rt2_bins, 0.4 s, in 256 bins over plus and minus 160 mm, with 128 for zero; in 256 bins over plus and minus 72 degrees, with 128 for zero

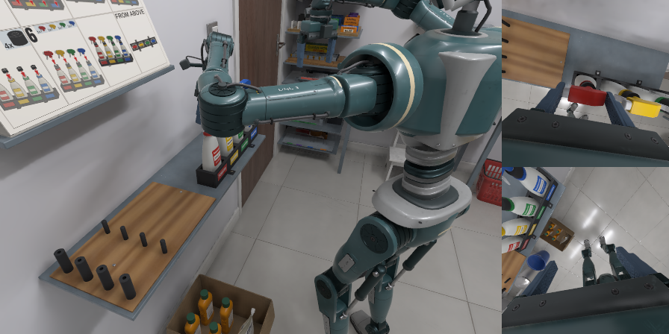R 411 69 355, 0 0 -100, 0 -100 0, 110. L 431 451 239, 20 18 -96, 64 -77 -1, 73. Base. Camera -355 739 611, 72 -41 -56, -49 -87 1

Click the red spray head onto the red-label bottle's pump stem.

0 128 128 128 128 128 128 0 128 128 120 128 128 128 111 128 128 128
